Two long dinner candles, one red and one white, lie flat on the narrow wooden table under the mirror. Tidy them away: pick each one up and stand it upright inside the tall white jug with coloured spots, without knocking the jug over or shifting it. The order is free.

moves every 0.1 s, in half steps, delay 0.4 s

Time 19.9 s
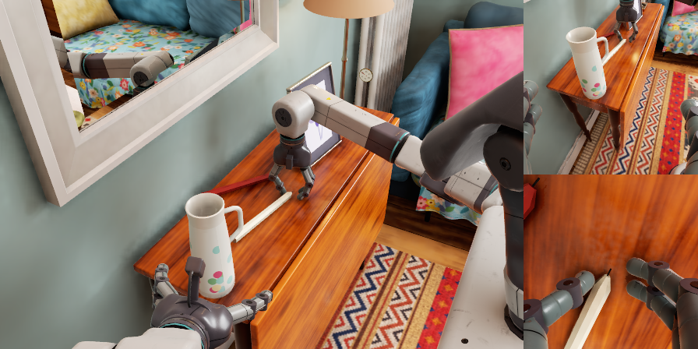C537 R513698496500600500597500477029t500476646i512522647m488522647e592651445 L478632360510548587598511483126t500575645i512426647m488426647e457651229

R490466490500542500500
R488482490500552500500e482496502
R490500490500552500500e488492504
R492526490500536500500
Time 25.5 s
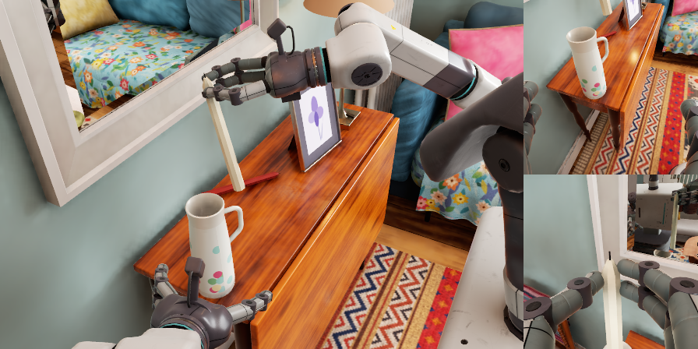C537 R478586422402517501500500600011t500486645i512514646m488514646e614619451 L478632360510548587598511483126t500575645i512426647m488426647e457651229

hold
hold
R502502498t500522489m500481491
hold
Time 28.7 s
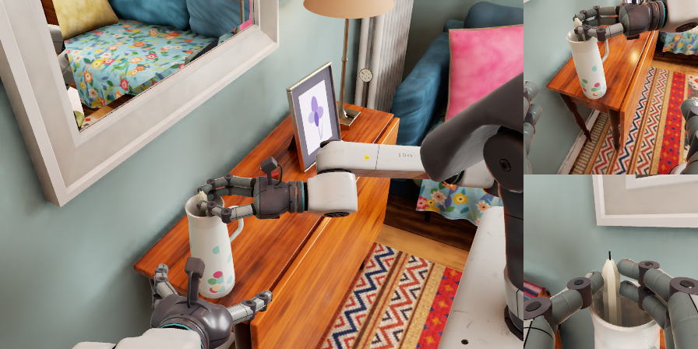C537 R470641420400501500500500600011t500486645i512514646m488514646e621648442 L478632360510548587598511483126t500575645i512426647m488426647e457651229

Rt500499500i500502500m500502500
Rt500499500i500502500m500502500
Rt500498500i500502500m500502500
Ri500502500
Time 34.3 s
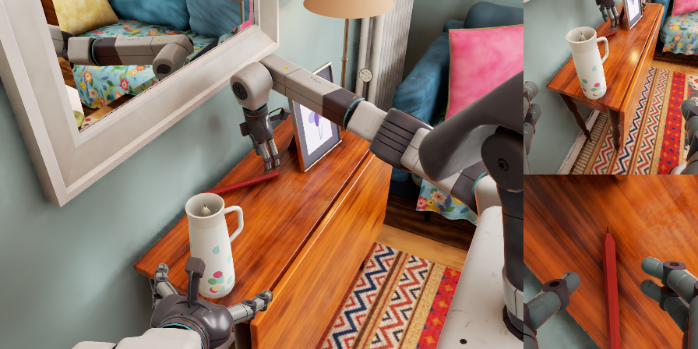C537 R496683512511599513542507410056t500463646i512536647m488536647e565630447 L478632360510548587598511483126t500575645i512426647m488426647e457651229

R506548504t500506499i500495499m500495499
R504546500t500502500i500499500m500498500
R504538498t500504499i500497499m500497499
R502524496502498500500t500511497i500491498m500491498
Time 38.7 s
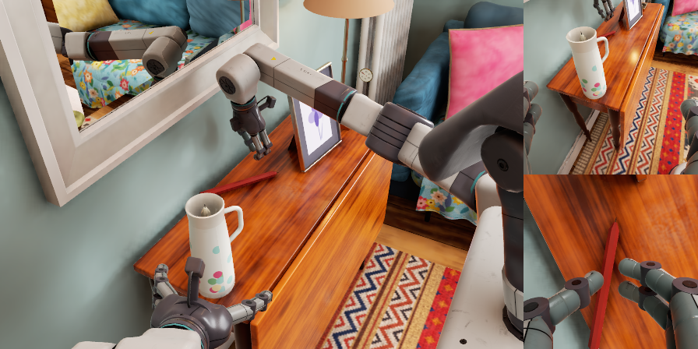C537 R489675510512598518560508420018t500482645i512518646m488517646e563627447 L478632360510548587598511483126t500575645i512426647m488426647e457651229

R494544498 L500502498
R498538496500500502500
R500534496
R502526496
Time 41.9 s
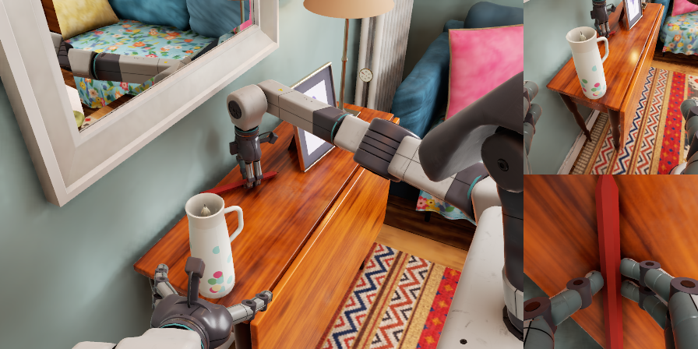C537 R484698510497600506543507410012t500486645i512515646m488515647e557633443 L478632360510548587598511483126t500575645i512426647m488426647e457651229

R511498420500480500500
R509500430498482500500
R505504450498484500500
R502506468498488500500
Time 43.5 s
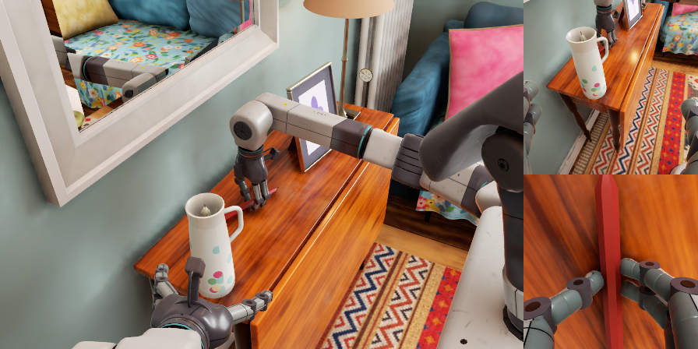C537 R486697487496600505565507424012t500486645i512515646m488515647e576644446 L478632360510548587598511483126t500575645i512426647m488426647e457651229

Rt500511495i500490496m500490496
Rt500501500i500499500m500499500
Rt500499500i500501500m500501500
Rt500499500i500502500m500502500
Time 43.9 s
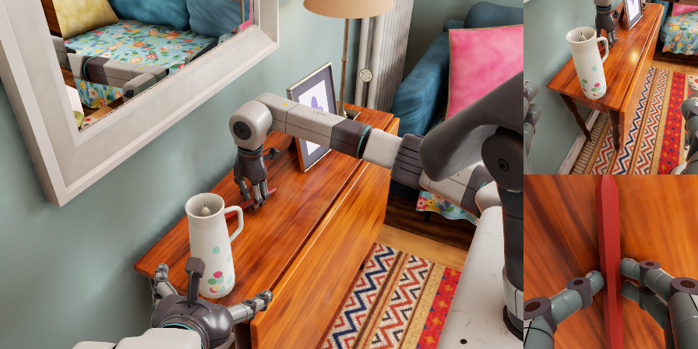C537 R486697487496600505565507424012t500486645i512515646m488515647e576644446 L478632360510548587598511483126t500575645i512426647m488426647e457651229

Rt500499500i500502500m500502500
Rt500498500i500502500m500502500
Rt500495500i500504500m500504500
Rt500495500
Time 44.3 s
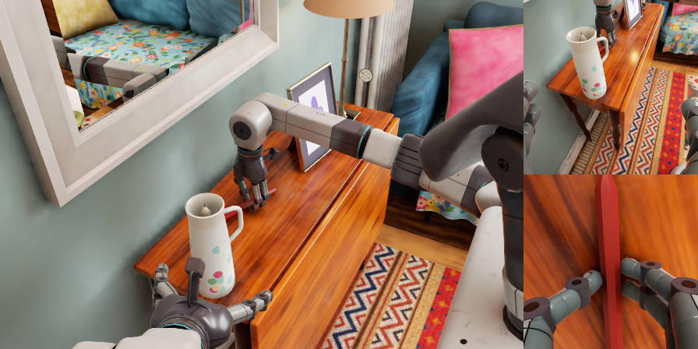C537 R486697487496600505565507424016t500484645i512516647m488516647e576644446 L478632360510548587598511483126t500575645i512426647m488426647e457651229

hold
hold
hold
hold
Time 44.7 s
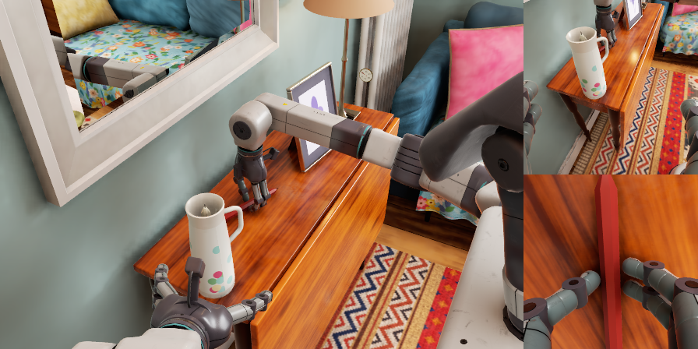C537 R486697487496600505565507424022t500480645i512519647m488519647e576644446 L478632360510548587598511483126t500575645i512426647m488426647e457651229

hold
hold
R506498502
R516496510498500498500
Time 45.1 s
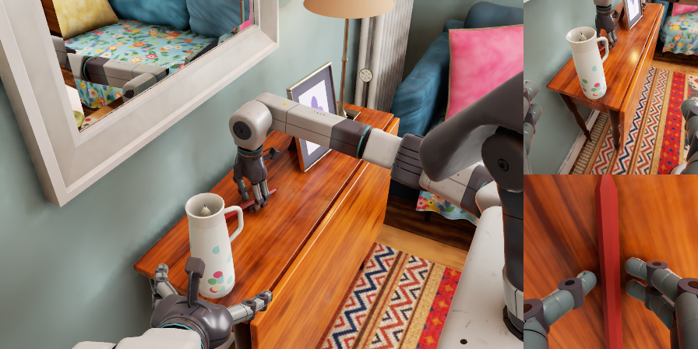C537 R486697487496600505565507424026t500478645i512521647m488521647e576644446 L478632360510548587598511483126t500575645i512426647m488426647e457651229

R528496520496500496500
R538498530
R542500533496500498500
R542504531496500496500
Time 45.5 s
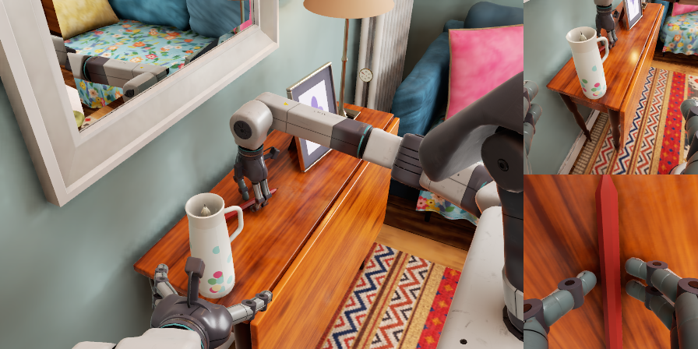C537 R487697488496600505565507424026t500478645i512521647m488521647e576644447 L478632360510548587598511483126t500575645i512426647m488426647e457651229

R530506524
R520506516498500498500
R512504506
R506502500
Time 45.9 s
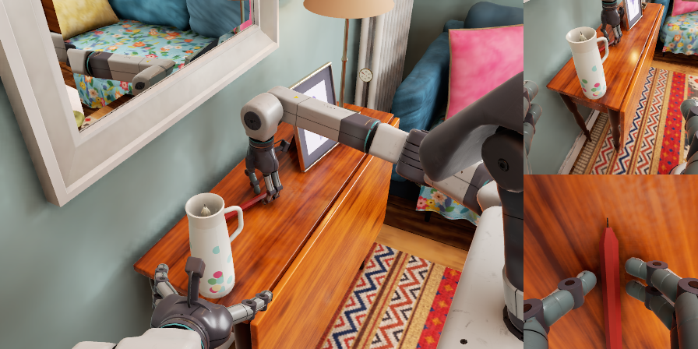C537 R495697494498600502565502424026t500478645i512521647m488521647e579642448 L478632360510548587598511483126t500575645i512426647m488426647e457651229

hold
hold
hold
Ri500501500m500501500
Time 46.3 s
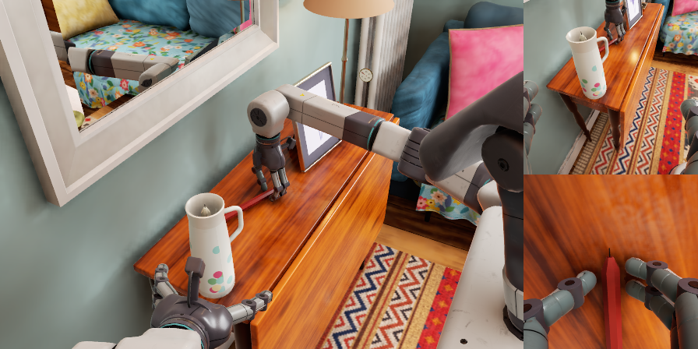C537 R499698498500600500565501424026t500478645i512521647m488521647e580641448 L478632360510548587598511483126t500575645i512426647m488426647e457651229

R502494498t500495500i500507499m500507499
R502484498t500489500i500514499m500514499
R502468498t500486500i500515500m500515500
R504454498i500510500m500510500e492490502
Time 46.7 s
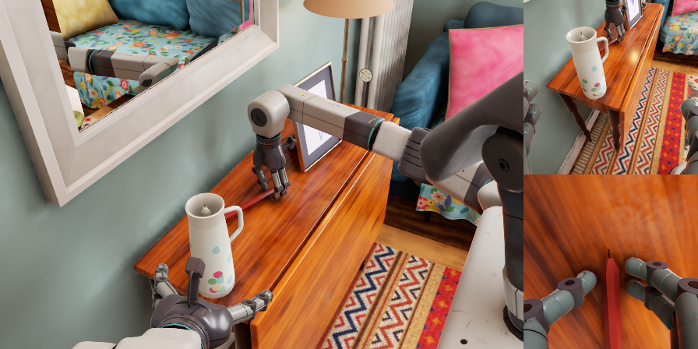C537 R499698498500600501565501424026t500478645i512521647m488521647e580641448 L478632360510548587598511483126t500575645i512426647m488426647e457651229

R508450498
R512456500500498500500i500501500m500501500
R514468502
R516482500
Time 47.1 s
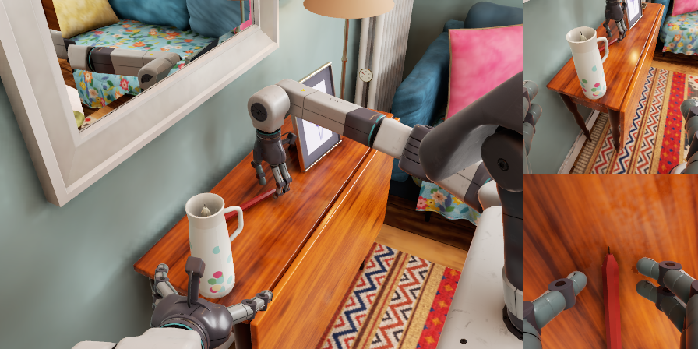C537 R499693498500600501565501424049t500467645i512534646m488533646e580640449 L478632360510548587598511483126t500575645i512426647m488426647e457651229

R514492498
hold
hold
R500500498
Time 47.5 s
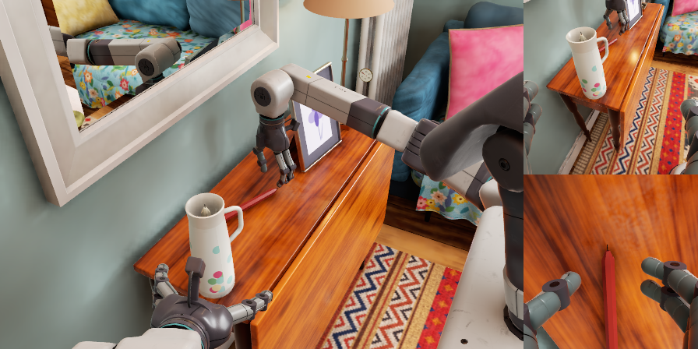C537 R501685498500600501566501424055t500463645i512536646m488536646e582638449 L478632360510548587598511483126t500575645i512426647m488426647e457651229

hold
R496504496t500505500i500495500m500495500
R486512496500502500500t500511500i500489500m500489500
R482526494t500512500i500488500m500488500
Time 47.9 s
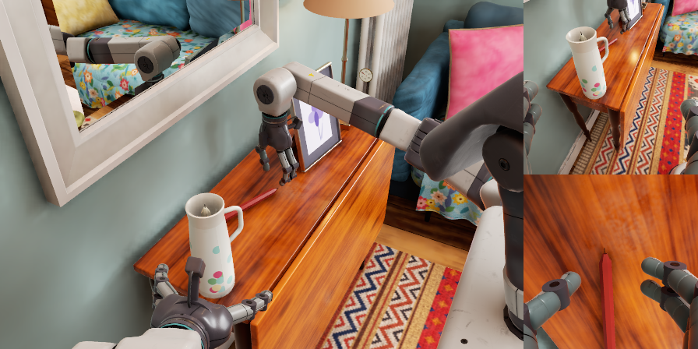C537 R503684499500600501565501424055t500463645i512536646m488536646e584638450 L478632360510548587598511483126t500575645i512426647m488426647e457651229

R484544494t500502500i500498500m500498500
R490550496500500500500t500510497i500492498m500492498
R496544496t500503500i500497500m500497500
R500532496500500500500t500508498i500494499m500494499
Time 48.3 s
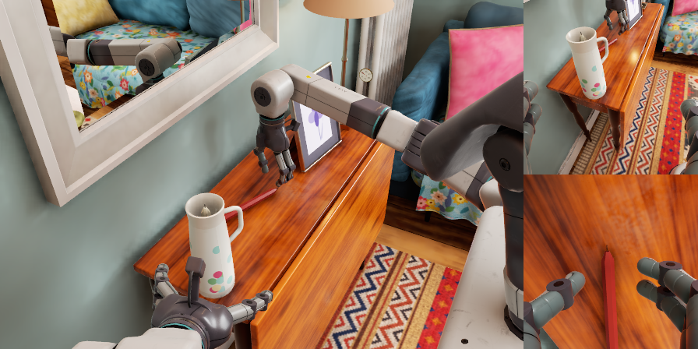C537 R500686498500600500565500424043t500470645i512530646m488530646e582638449 L478632360510548587598511483126t500575645i512426647m488426647e457651229

R502522498t500498501i500501501m500501501
R502512498t500503500i500498500m500498500
Rt500509497i500493498m500493498
Rt500501500i500499500m500499500
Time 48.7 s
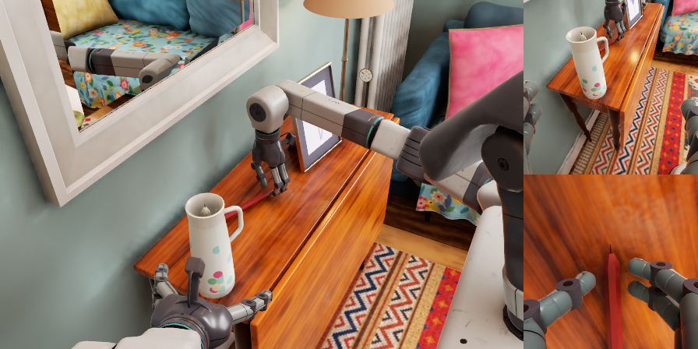C537 R498696498500600500565500424028t500477644i512523646m488523646e579641448 L478632360510548587598511483126t500575645i512426647m488426647e457651229

Rt500496501i500501501m500502501
Ri500504502m500504502
Rt500501502i500497501m500497501
R500502498t500503501
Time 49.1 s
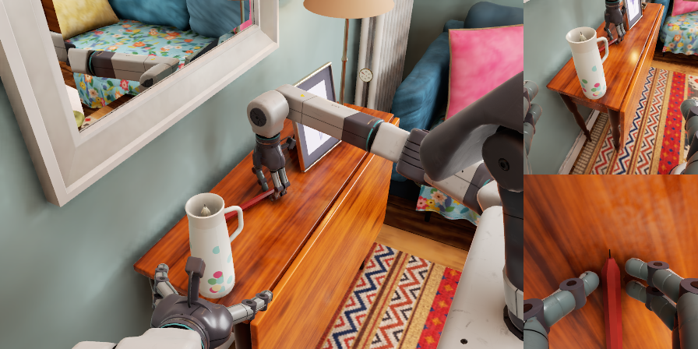C537 R499698498500600500565500424019t500483643i512519645m488519645e579642448 L478632360510548587598511483126t500575645i512426647m488426647e457651229

R500504498t500504500i500495500m500495500
Rt500505500i500495500m500495500
Rt500505500i500495500m500495500
Rt500505500i500495500m500495500
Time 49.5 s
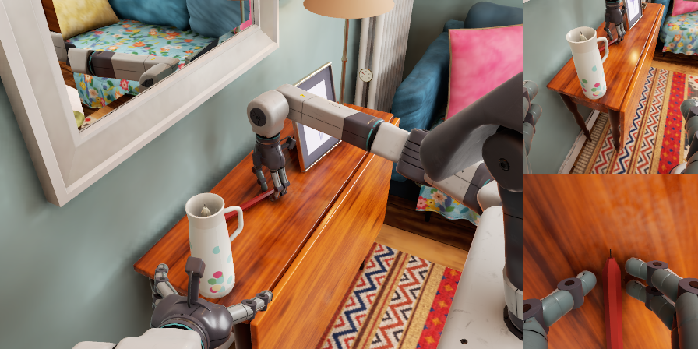C537 R499698498500600500565500424024t500479645i512520647m488521647e579642448 L478632360510548587598511483126t500575645i512426647m488426647e457651229

Rt500503500i500495500m500495500
Rt500505498i500496499m500496499
Rt500514494i500490496m500490496
Rt500523488i500484492m500484492
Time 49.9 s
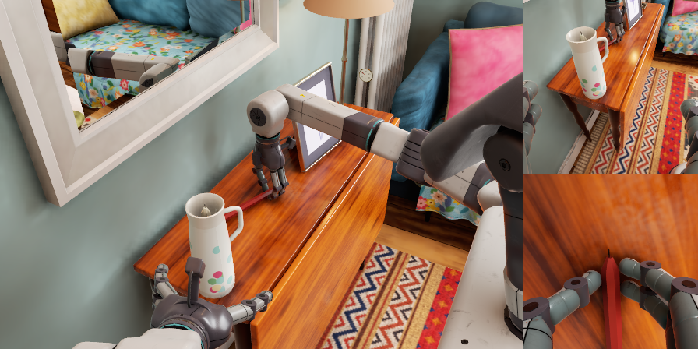C537 R498698498500600500565500424015t500483646i512515647m488515647e579642448 L478632360510548587598511483126t500575645i512426647m488426647e457651229

Rt500524487i500482491m500482491
R502504498t500524488i500482492m500482492
hold
R502492496t500523489
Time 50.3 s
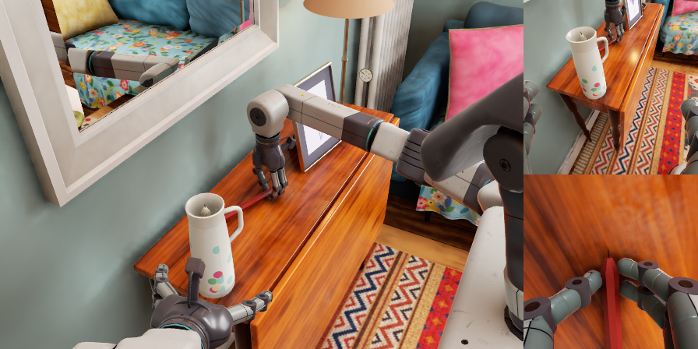C537 R498698498500600500565500424012t500484645i512514647m488514647e579642448 L478632360510548587598511483126t500575645i512426647m488426647e457651229

R500474494
R498446492504492498500
R500418486508478492500
R500400480512464486500
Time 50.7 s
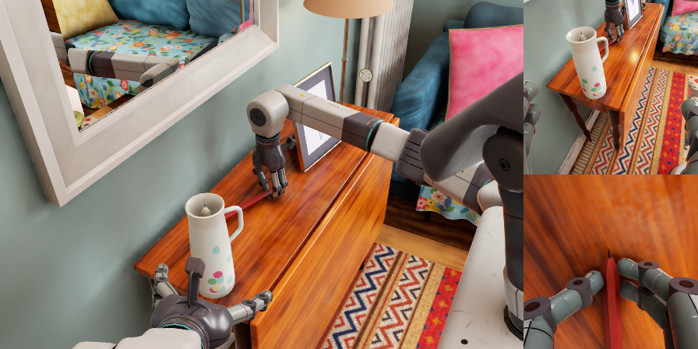C537 R498698498500600500565500424011t500486645i512513646m488514646e579642448 L478632360510548587598511483126t500575645i512426647m488426647e457651229

R498394476518454484500
R498394474522448484500
R498400472524448486500
R500410470524448490500
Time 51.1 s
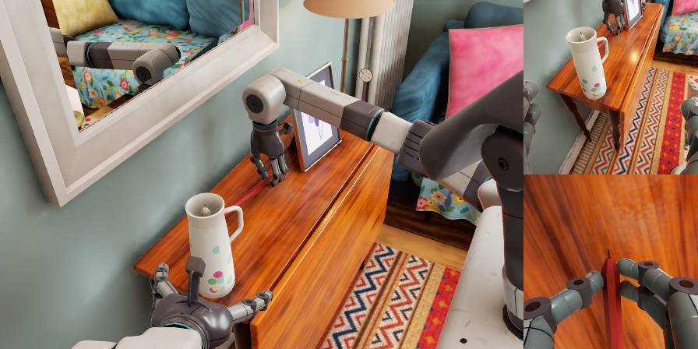C537 R498684496504600504573500432011t500486645i512513646m488514646e580638449 L478632360510548587598511483126t500575645i512426647m488426647e457651229

R500412470526446492500
R500416470526446494500
R500422468526448496500
R500426466526450500500
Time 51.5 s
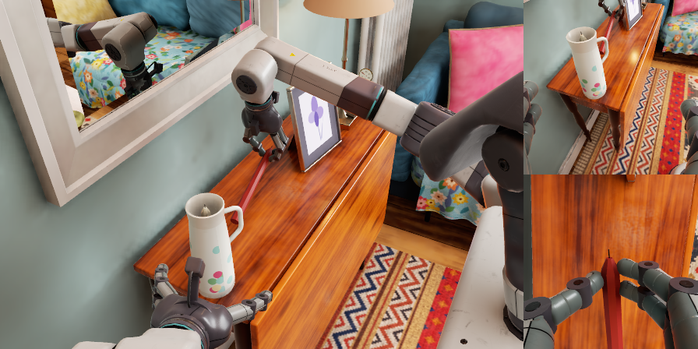C537 R498662491509597525593500464011t500486645i512513646m488514646e581630451 L478632360510548587598511483126t500575645i512426647m488426647e457651229

R500426466528448502500
R500428466526448506500
R500432464524448508500
R498432462524446510500
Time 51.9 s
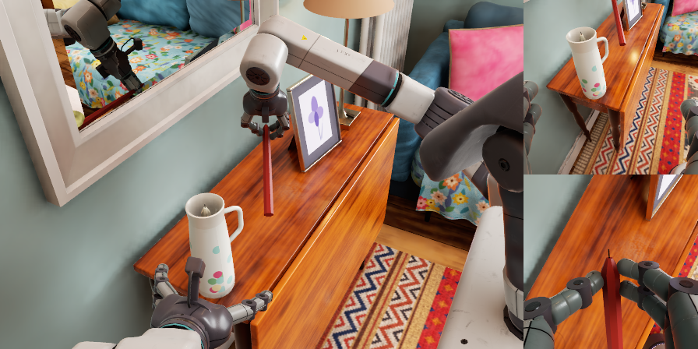C537 R498644485498589546600500505011t500486645i512513646m488514646e587624453 L478632360510548587598511483126t500575645i512426647m488426647e457651229

R499434460524448514500
R497436458522448516500
R495436456520446518500
R493438454518446520500
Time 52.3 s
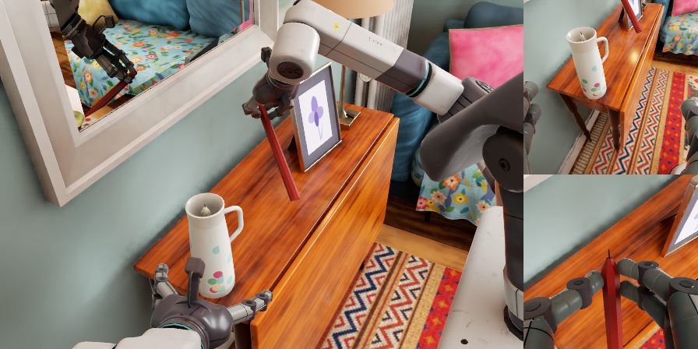C537 R497627478472577557590500544011t500486645i512513646m488514646e598619454 L478632360510548587598511483126t500575645i512426647m488426647e457651229

R491440450516446522500
R489444448512446524500
R485444442510446526500t500522489i500481492m500481491
R479446438508446526500
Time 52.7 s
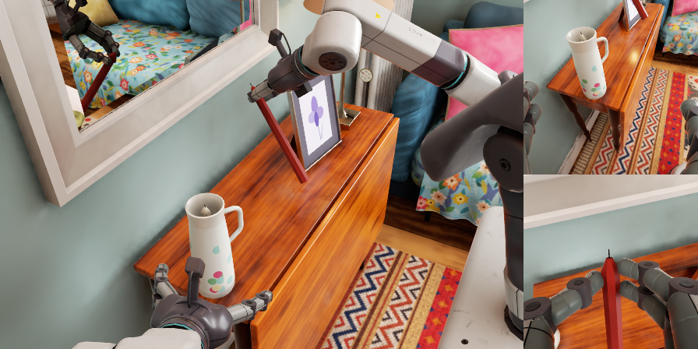C537 R495612468441562551565499576011t500486645i512513646m488514646e613616452 L478632360510548587598511483126t500575645i512426647m488426647e457651229

R473448432506444528500
R467454428502446528500
R463462426500450528500
R463472430498458524500
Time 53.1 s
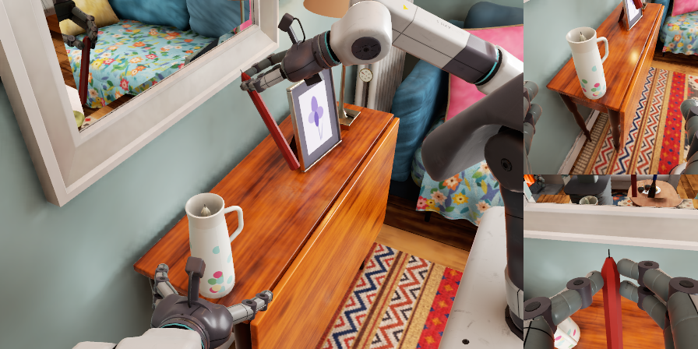C537 R491599456415545527530499595011t500486645i512513646m488514646e626612448 L478632360510548587598511483126t500575645i512426647m488426647e457651229

R465480438496466518500
R471488450498474514500
R480494462498484510500
R490498478498492506500
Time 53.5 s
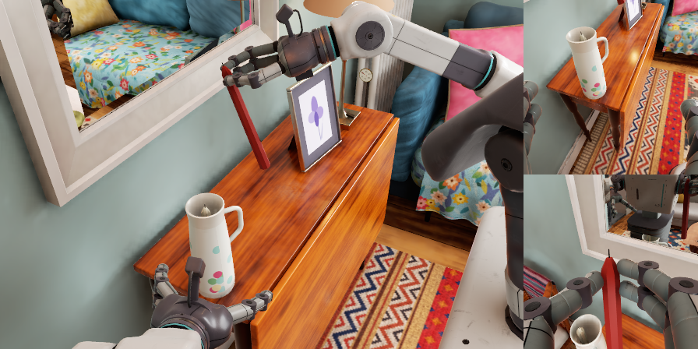C537 R483589439404527492492499600011t500486645i512513646m488514646e626613448 L478632360510548587598511483126t500575645i512426647m488426647e457651229

R498500488
hold
hold
hold
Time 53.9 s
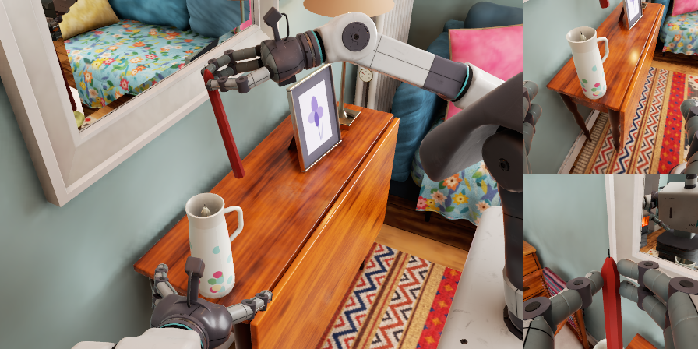C537 R477587430405518476475500597011t500486645i512514646m488514646e618619450 L478632360510548587598511483126t500575645i512426647m488426647e457651229

hold
hold
R502502496
hold
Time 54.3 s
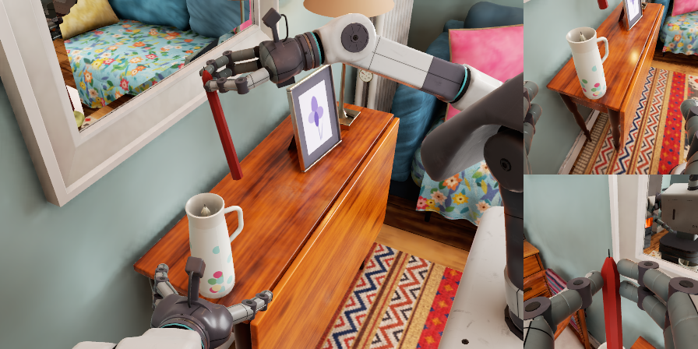C537 R477587429405517475475500597011t500486645i512513646m488514646e617619450 L478632360510548587598511483126t500575645i512426647m488426647e457651229

hold
hold
R490502494500500506500
R478502490498500512500
